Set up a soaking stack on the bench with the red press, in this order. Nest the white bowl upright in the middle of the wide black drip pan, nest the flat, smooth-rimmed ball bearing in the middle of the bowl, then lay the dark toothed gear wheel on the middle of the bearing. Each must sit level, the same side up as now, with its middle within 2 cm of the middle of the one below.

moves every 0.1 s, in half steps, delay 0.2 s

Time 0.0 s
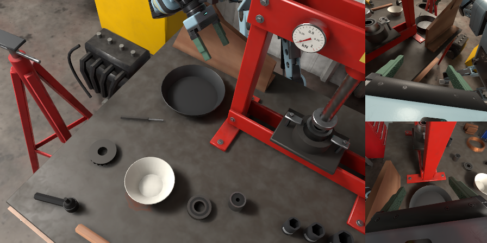C557 R526681429551565444446474420110e479700510 L641680442418557494501511599110e732702476

hold
R500494500 L500494500
R500482500e503492490 L500482500e500480503
R500464503e504480489 L500464503e501462504
R498450501497500500500e503468488 L500450503497500500500e501450504
R498448501e500462487 L500448500e498450501
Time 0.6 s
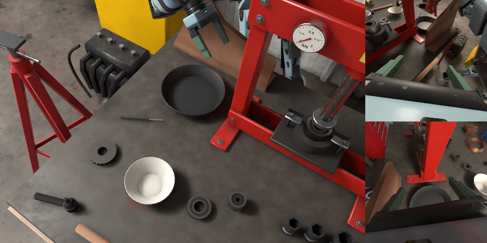C557 R526676430551565444446473420110e479697509 L641675442418557494501512599110e732697477

R500452500e500462490 L500452500e497452502
R500458500e502462493 L500458500e498456504
R500458500e502464496 L500460500e498456507
R500458500e502462496 L500458500e499454508
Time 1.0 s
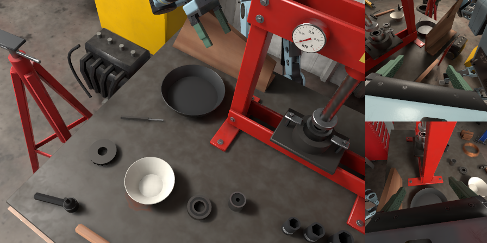C557 R525666430551565443446473420110e480689507 L641665442418557494501513599110e732687477

R500462500e502462496 L500460500e500454510
R500472500e504470499 L500472497e501462514
R500490497503500500500e506484501 L500492497503500500500e501480514
Re503496498
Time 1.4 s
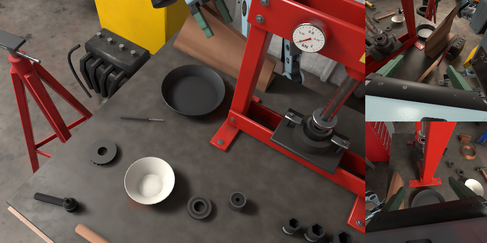C557 R526658430551565443446473420110e480682506 L641657442418557494501512599110e732678479

hold
L500498500
hold
hold
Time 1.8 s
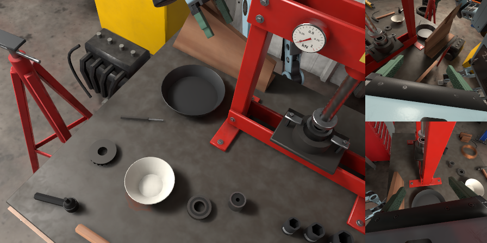C557 R526658429551566444446474420110e481681506 L641657442418557494501511599110e732677480

R500500497
R497502490498502504500
R492504476496502508500
R487506460493504510500
R483512443492504516500e492468496
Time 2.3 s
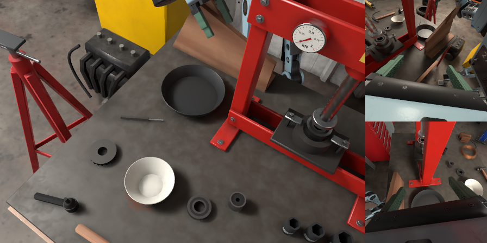C557 R525658428549566443446472421110e480680505 L641657442418557494501511599110e732677480

R476518431489504523500e491458494
R468526419487504530500e491452492
R458532409483504538500e491446492
R449538404483502548500
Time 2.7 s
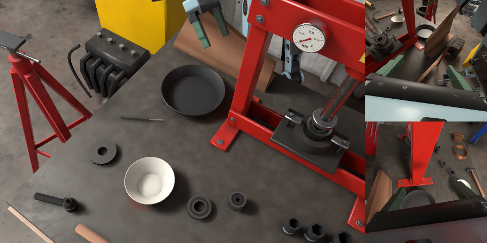C557 R521661415538568438449460424110e478671504 L641657442418557494501511599110e732677480

R441546400482498556500
R433548400480492567500
R429550404480486577500
R426548408483476588500
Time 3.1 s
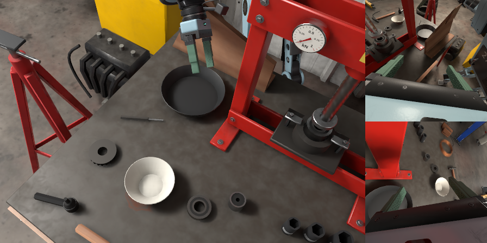C557 R509670394513569429469435431110e478658500 L641657442418557494501511599110e732677480

R430544415487468594500
R436542423492458600500e524434455
R446540431497448604500e530436450
R458538439503440605500e537440445
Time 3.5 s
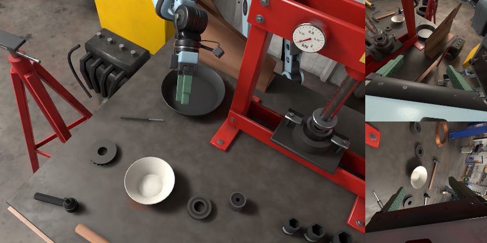C557 R494680375485560421530427439110e482643491 L641657442418557494501511599110e732677480

R473542450509434606500e543446443
R486546461516428605500e547454443
R494550475525426601500
R496552485530426595500
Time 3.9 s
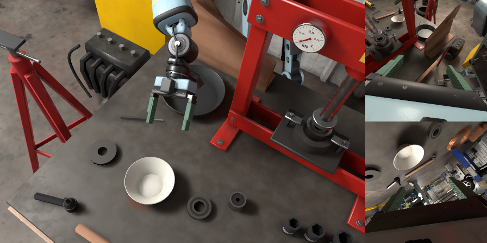C557 R487689363481548415593480468110e491631479 L641657442418557494501511599110e732677480

R498554497534428587500
R495554506540432580500
R491548514541436572500
R487542520539442563500
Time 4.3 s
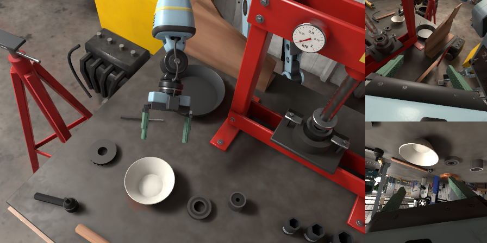C557 R486701360491559419585547525110e502626467 L641657442418557494501511599110e732677480

R483536525536450555500
R482526523533460548500e536496471
R483518520530468537500
R486510515523476528500
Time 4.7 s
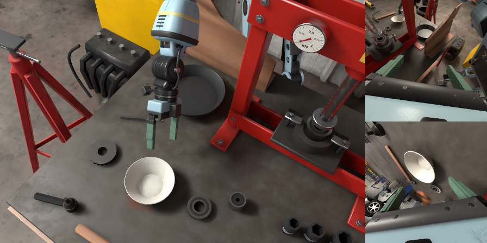C557 R483709365491576435538563568110e511624459 L641657442418557494501511599110e732677480

R490508510516484518500
R494504505508492511500
hold
R500498500500500500500
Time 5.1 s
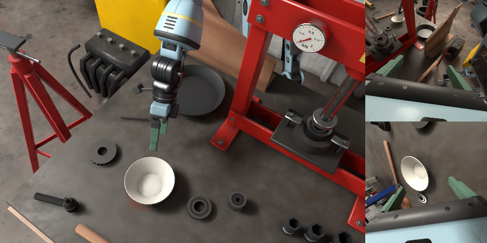C557 R480712367485583446515556581110e515625457 L641657442418557494501511599110e732677480

hold
hold
R502518489500504500460
R503536478500506500460
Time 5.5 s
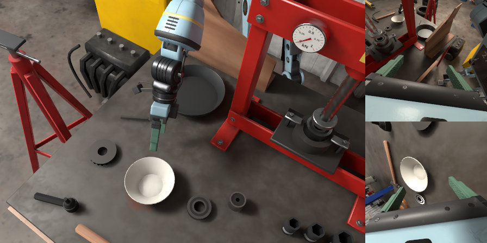C557 R480711368485583446514556582110e515624457 L641657442418557494501511599110e732677480

R499552468500508500460
R493558463500508500460
R493552468500506500471
R494538475
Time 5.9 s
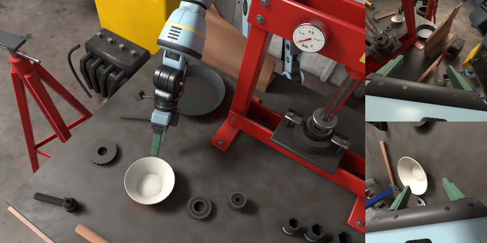C557 R480720362482583447518556581066e518636450 L641657442418557494501511599110e732677480

R494528482
R495524486
R496518488
R497512492
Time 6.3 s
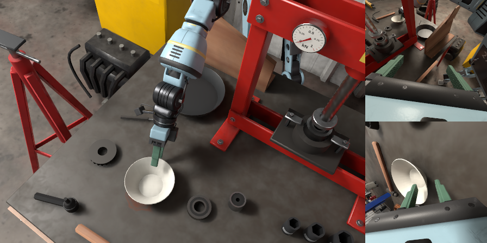C557 R478728357481583447519556581044e519648447 L641657442418557494501511599110e732677480

R499506496
hold
hold
hold
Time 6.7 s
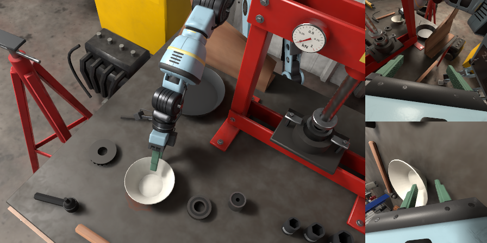C557 R478730356481583447519556581044e520651447 L641657442418557494501511599110e732677480

R500500500500500500460
R500500500500500500460
R500500500500500500460
R500500500500500500469
hold
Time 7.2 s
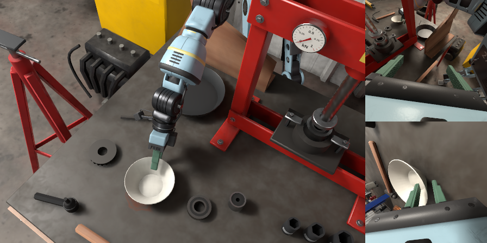C557 R478730356481583447519556581016e520651447 L641657442418557494501511599110e732677480

hold
hold
hold
R500488503
R501470504
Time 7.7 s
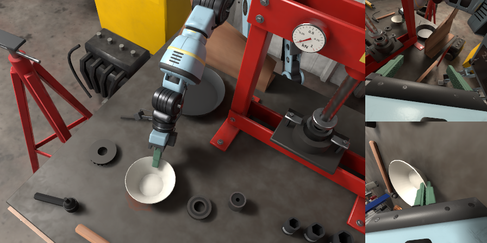C557 R478730356481583447519556580003e520651447 L641657442418557494501511599110e732677480

R503446508500496500500
R506434518500490500500
R508428541500482500500
R513434565500474500500
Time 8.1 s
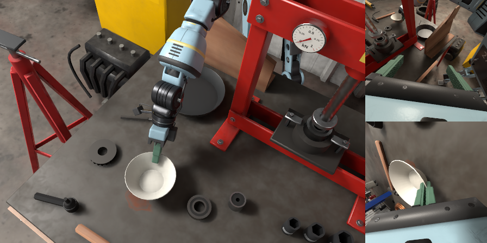C557 R478720358483583446516556581002e518640449 L641657442418557494501511599110e732677480

R519452583500470500500
R523474595500468500500
R524490599500468500500
R524498599500470500500
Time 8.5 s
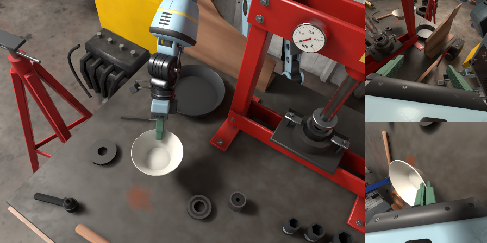C557 R482710375494583444499556583002e507620465 L641657442418557494501511599110e732677480

R524500599500470500500
R525500601502470499500
R523500602502470499500
R523502602500470500500
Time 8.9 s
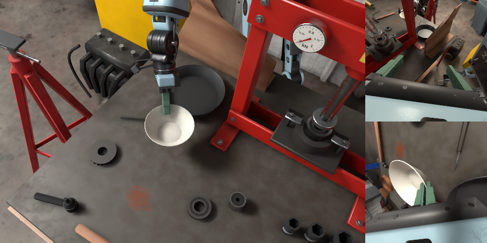C557 R488709396507583444480556580002e496614485 L641657442418557494501511599110e732677480

R523502602500470500500
R525504604503472500500
R525510604503472500500
R521516599500470500500
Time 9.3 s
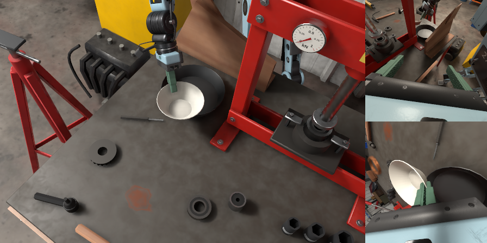C557 R493709418519583447463556574002e489612505 L641657442418557494501511599110e732677480

R519530586500472500500
R515544571502476499500
R509552548502484499500
R505550526
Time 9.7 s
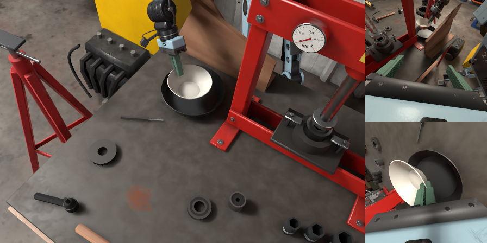C557 R498715437529583452449556565002e485616519 L641657442418557494501511599110e732677480

R501542512
R500532507
R500518503
hold
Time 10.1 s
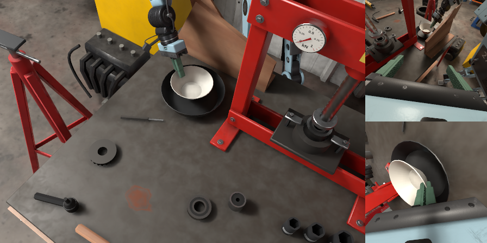C557 R498725440531583453447556564002e482622519 L641657442418557494501511599110e732677480

hold
hold
R500500497
R502504496
R505508496
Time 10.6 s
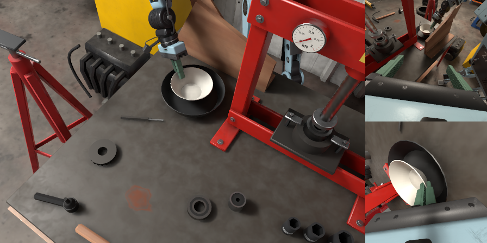C557 R498726440531583453447556564002e482623518 L641657442418557494501511599110e732677480

R506508495
R506508495
R503508498
R502506499
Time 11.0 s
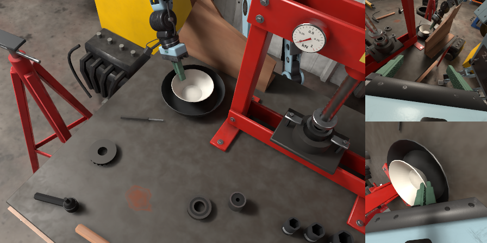C557 R500727439531583453447556564002e482624517 L641657442418557494501511599110e732677480

R500506500
R500504500
R500504500
R500504500
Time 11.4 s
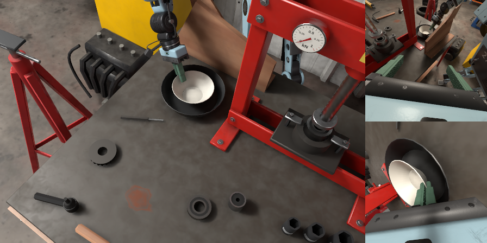C557 R500729439531583453447556564002e481625516 L641657442418557494501511599110e732677480

R500504500
R500500500
hold
hold
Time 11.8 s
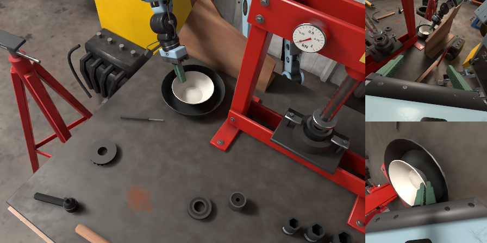C557 R500729439531583453447556564002e481625516 L641657442418557494501511599110e732677480

hold
hold
hold
R500500500500500500534
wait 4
